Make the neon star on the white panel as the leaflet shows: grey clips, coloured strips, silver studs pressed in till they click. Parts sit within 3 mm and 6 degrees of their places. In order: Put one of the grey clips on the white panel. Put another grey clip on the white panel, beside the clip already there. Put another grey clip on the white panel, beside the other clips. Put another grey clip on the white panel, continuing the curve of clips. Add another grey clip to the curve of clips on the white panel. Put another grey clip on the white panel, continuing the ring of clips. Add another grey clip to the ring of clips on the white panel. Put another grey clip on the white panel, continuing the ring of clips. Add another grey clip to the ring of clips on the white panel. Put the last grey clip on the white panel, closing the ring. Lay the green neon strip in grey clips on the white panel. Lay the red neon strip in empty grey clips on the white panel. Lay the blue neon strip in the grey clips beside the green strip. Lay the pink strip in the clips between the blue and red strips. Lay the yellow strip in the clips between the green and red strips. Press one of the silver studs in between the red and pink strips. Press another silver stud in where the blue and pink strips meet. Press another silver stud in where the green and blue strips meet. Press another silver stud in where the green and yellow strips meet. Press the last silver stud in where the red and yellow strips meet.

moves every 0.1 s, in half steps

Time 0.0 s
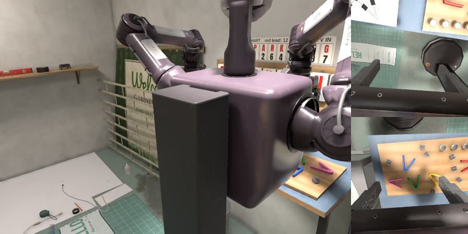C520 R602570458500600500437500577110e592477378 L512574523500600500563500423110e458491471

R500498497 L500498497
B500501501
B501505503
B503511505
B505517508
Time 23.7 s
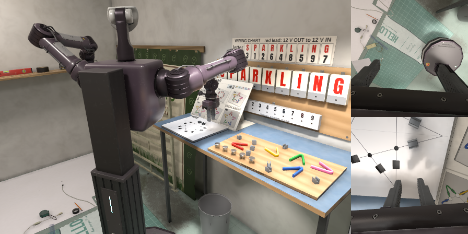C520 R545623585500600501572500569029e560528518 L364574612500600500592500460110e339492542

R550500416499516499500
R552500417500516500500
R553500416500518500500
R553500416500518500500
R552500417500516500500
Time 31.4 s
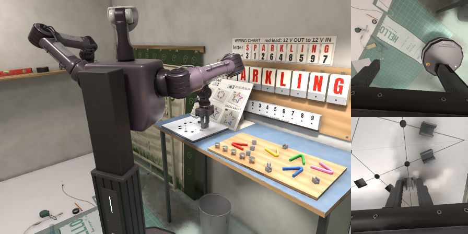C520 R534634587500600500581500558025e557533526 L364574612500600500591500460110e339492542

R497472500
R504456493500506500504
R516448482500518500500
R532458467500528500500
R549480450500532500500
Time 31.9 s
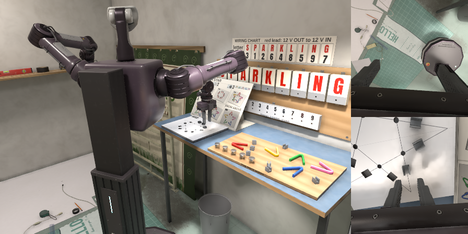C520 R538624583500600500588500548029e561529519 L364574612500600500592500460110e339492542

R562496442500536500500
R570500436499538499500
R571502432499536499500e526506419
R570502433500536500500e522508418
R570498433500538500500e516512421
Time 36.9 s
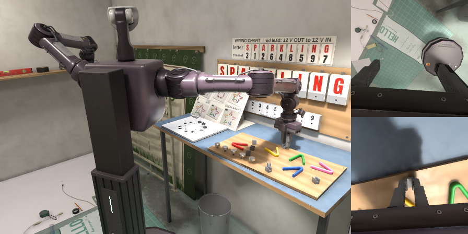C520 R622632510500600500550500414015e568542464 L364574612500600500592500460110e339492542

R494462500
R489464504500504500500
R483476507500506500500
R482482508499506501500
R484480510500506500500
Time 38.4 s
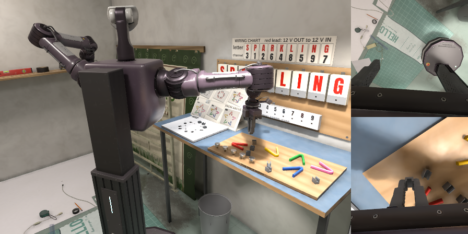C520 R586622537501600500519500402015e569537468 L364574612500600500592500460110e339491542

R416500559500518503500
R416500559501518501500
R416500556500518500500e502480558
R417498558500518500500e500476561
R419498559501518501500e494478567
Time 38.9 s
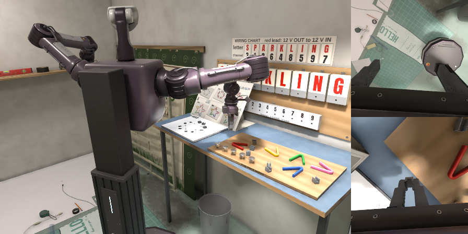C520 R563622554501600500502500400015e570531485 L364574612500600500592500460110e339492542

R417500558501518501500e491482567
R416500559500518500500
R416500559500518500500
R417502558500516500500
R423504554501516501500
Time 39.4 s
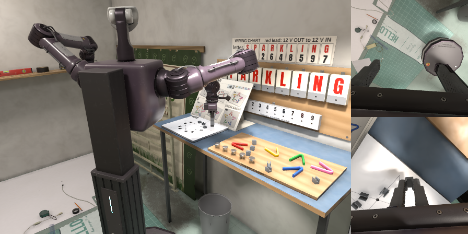C520 R540622570500600499485499401015e565528507 L364574612500600500592500460110e339492542

R429508550501518501500
R446516537500518500500e480504547
R462524525501518499500
R477524514501512499500
R489520506500506500500
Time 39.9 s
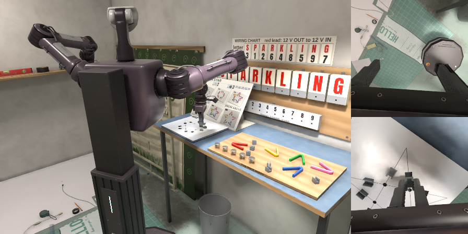C520 R528626579500600500470500404015e559529521 L364574612500600500592500460110e339492542

hold
hold
hold
hold
hold
R499502499
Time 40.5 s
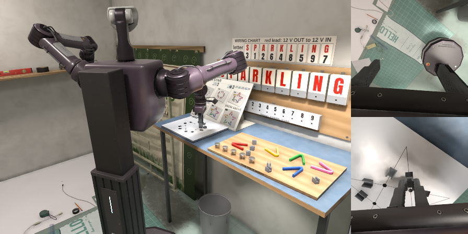C520 R527628580500600500469500405015e559530521 L364574612500600500592500460110e339492542

R500502500
hold
hold
hold
R500508497500502500500
R501516496
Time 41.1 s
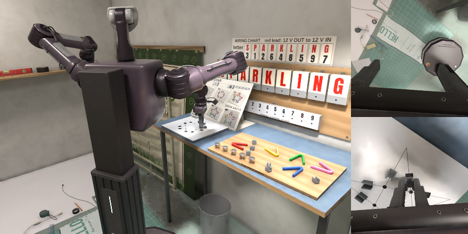C520 R528629579500600500469500405015e559531521 L364574612500600500592500460110e339492542

R500518497
R499514499
R499514499501500499500
R499514499
R496512499
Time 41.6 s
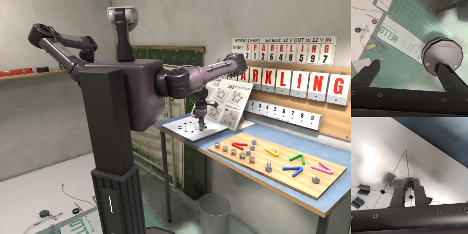C520 R528633579500600500468500405015e560533522 L364574612500600500592500460110e339492542

R496512499
hold
R499502499
hold
hold
R499502499500500500510
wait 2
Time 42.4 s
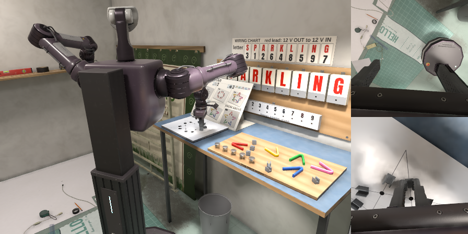C520 R528634579500600500468500405015e560534522 L364574612500600500592500460110e339492542

hold
hold
hold
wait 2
R496496499e501494496 L496496499e503492500
R496482499e501480496 L496484499e503478500
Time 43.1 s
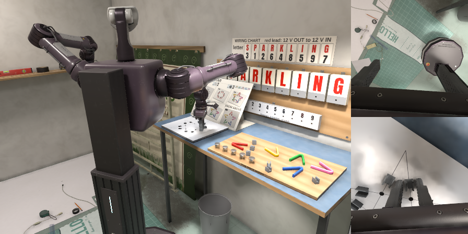C520 R528634579500600500468500405025e559533522 L364573612500600500591500460110e339491542

R497466500e502468494 L496468499e503464500
R499454499e504460493 L497456497e503456500
R499450499e505458491 L499452499e506452500
R497454500e504458493 L497456500e506454500
R497464500e504464496 L496466499e501460501
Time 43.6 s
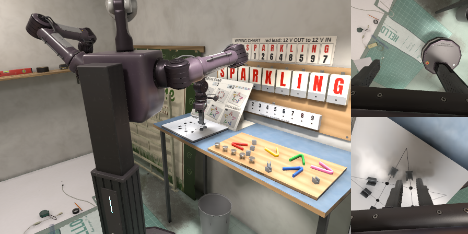C520 R528622579500600500468500405025e559522522 L364561612500600500592500460110e340480541

R496478499e503472497 L496480499e497468503
hold
hold
R499502499
hold
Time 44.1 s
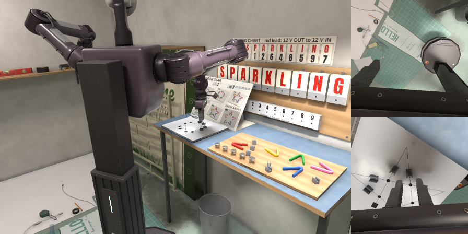C520 R528620579500600500468500405025e559518522 L364559612500600500592500460110e339477542

hold
R509500487500498500504
R525502474
R544504459500498500500
R558504447500496500500
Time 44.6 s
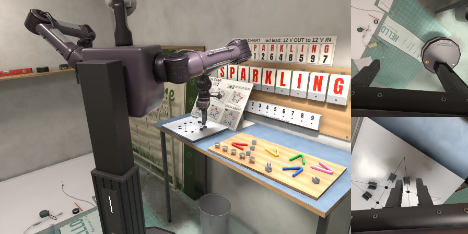C520 R532620576500600500469500405025e563518516 L364559612500600500592500460110e339477541

R564504439
R567504436499498499500
R567504436499496499500e521502419
R567504436500496500500e516502415
R568504435500496500500e513512410
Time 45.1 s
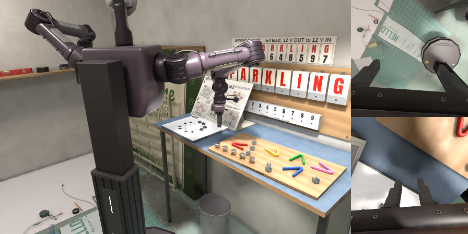C520 R553621557500600500473500404029e569519494 L364559612500600500592500460110e339477542

R568504435e509526409
R568502435500498500500
R568502435499496499500
R570504436
R567504436500498500500
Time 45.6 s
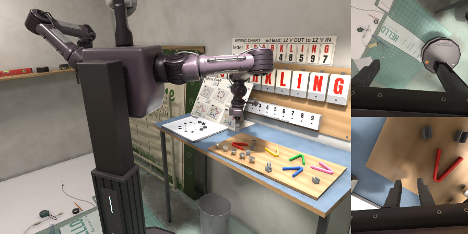C520 R573622539500600500476500403029e570525472 L364559612500600500592500460110e339477542

R564504439500496500500
R560504444
R545508455500498497500
R531512468501496499500
R517516483500496500500
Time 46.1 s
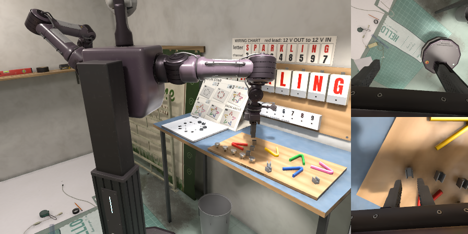C520 R588624526500600500479500402029e567529461 L364559612500600500592500460110e339477542

R505516491
hold
R497502500
hold
hold
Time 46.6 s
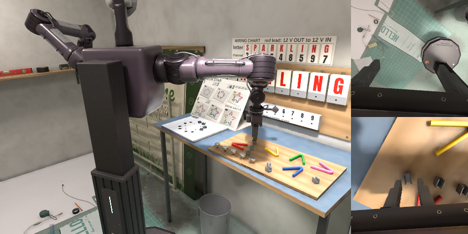C520 R589626525500600500480500402029e567529461 L364559612500600500592500460110e339477542

R499510501
R500522503
R499526501
R499522501
R497512500
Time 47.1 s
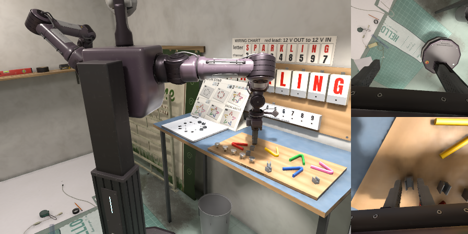C520 R590632526500600500480500402029e568529464 L364559612500600500592500460110e339477542

hold
hold
R497498500500502500471
hold
R497500500
hold
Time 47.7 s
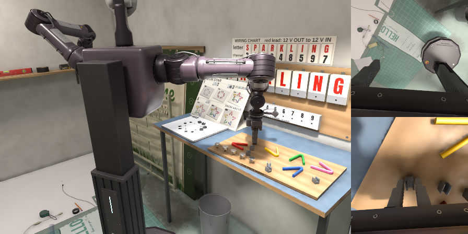C520 R590632526500600500479500402015e568529464 L364559612500600500592500460110e339477542

hold
hold
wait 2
R496480499
R494462500501498499500
R482454508500488500500
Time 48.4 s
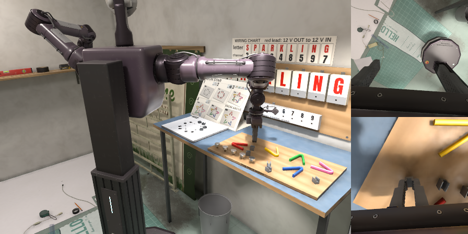C520 R590628526500600500480500402015e567529462 L364559612500600500592500460110e339477542

R466456518500478500500
R447472533500472500500
R430492543497472500500
R422500549497470500500
R419500549500470500500
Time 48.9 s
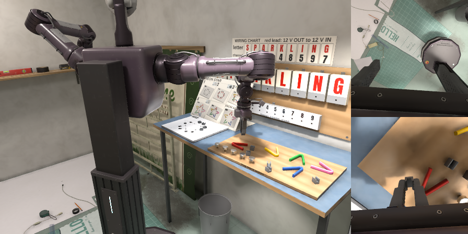C520 R575622535500600499505499400015e569527468 L364559612500600500592500460110e339477542

R419500549501470501500
R421500547501470501500
R419500549501470501500
R419500549500472500500
R420500552500472500500
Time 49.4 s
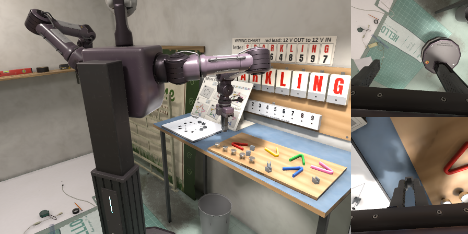C520 R554622549500600500533499405015e571525485 L364559612500600500592500460110e339477542

R420500552500470500500
R419500549500470500500
R419500549501470501500
R421500550501470501500
R422500549500470500500e477496571
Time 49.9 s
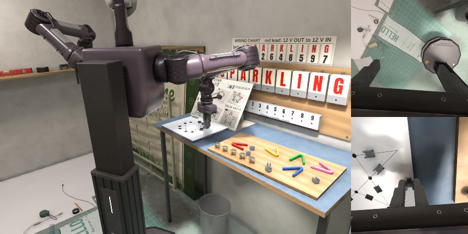C520 R532622563500600500558500419015e567524507 L364559612500600500592500460110e339477541

R424504547500470500500e470492573
R428508546500472500500e469502566
R440516535500472500500e476510548
R458524524501474501500e481512531
R478526513501484501500
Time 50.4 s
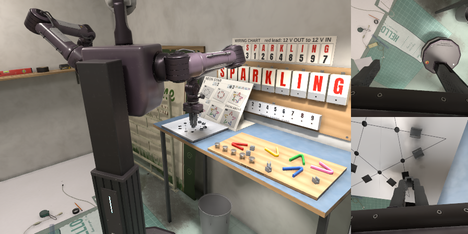C520 R515625574500600499578500438015e558525526 L364559612500600500592500460110e339477541

R492520503500492500500
R496508502
hold
hold
hold
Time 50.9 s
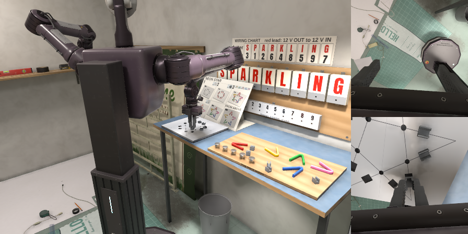C520 R514628575500600499580500440015e557526527 L364559612500600500592500460110e339477541

R496508499
R496516499
R496518499501498499500
R496516499
R497514500500500500500
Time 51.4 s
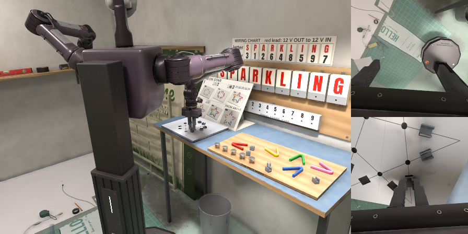C520 R514631575500600500581500441015e556528528 L364559612500600500592500460110e339477541

R497514500
R499514499
R497512497
hold
R496502499
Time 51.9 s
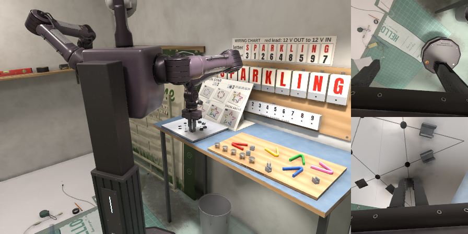C520 R514634575500600500581500441015e556529528 L364559612500600500592500460110e339477541

hold
hold
R496502499500500500510
hold
hold
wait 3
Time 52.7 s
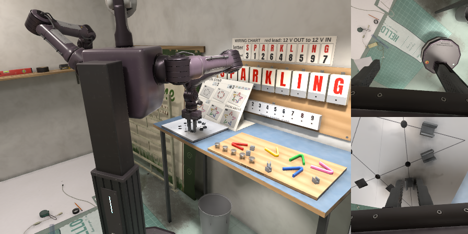C520 R514634575500600500581500441025e556530528 L364559612500600500592500460110e339477541

R499490499
R499472499
R505456494500500500508
R516450482
R530460466500498500500
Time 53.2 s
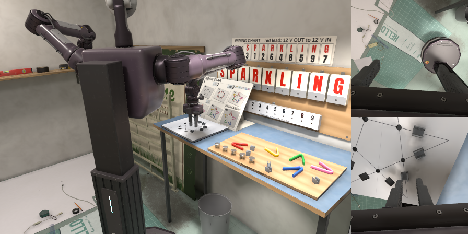C520 R517625572500600500581500441025e558525524 L364559612500600500592500460110e339477541

R547480450
R559494440500498500500e539488417
R567500434e537494404
R568502432
R568502429499498499500
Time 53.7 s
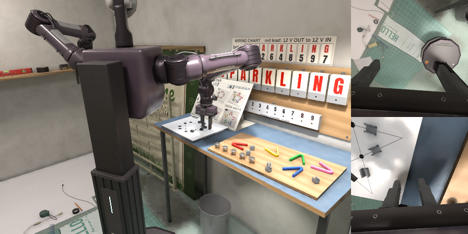C520 R535623555500600500582500442033e568523502 L364559612500600500592500460110e339478541

R567498431
R567500431500498500500
R568500432500498500500
R569500431
R568500429499498499500
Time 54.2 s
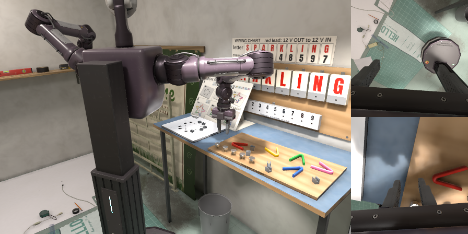C520 R554623536500600500583500444033e570527473 L364559612500600500592500460110e339477541

R569500431
R568500432500498500500
R567500431
R565500432
R561500437499498499500
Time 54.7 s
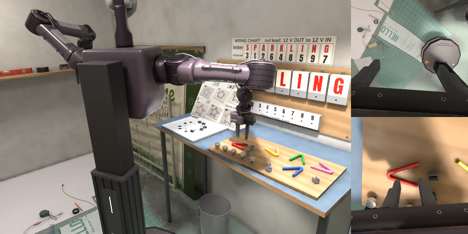C520 R574623517499600500584501445033e563533450 L364559612500600500592500460110e339477541

R552504447
R537508461
R523512475
R511514488501498499500
R501512496
